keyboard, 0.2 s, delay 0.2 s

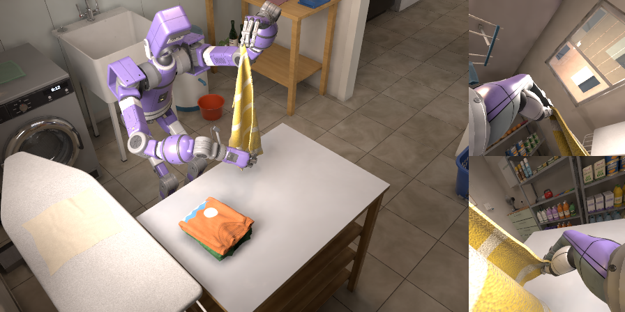R 34 1139 1264, 54 57 62, 75 0 -66, 0, tips 15 41 126, 21 54 127, 5 51 126, -13 47 122. L 13 699 1359, -32 57 -76, 22 82 53, 0, tips 16 -44 124, 22 -52 126, 5 -43 122, -13 -47 122. Base. Camera 2102, -2 67 74, 100 3 0

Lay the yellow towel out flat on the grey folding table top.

R> a9 r8 s1 k1 j1 L> d1 f1 w5
